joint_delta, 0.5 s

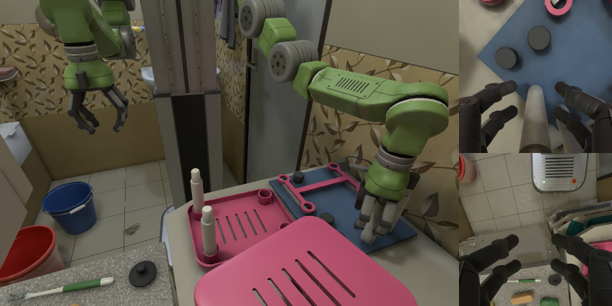R joints 1 -61 90 90 106 163 15, 335 -203 232, 0 0 -100, 0 100 0, 39, tips 18 -28 147, 18 27 146, -18 27 146, -18 -27 146. L joints 18 32 15 46 143 114 89, 595 368 76, 0 0 -100, -81 58 0, 46, tips 18 31 147, 18 -31 146, -18 -31 147, -18 31 146. Torso joints 837. Base. Camera 901 2 487, -82 15 -55, 18 98 -1

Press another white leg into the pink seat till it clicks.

R500500500500500500500501t500500500i500501500m500501500r500499500 L501498499502503496501499t500501500i500500500m500508500r500492500
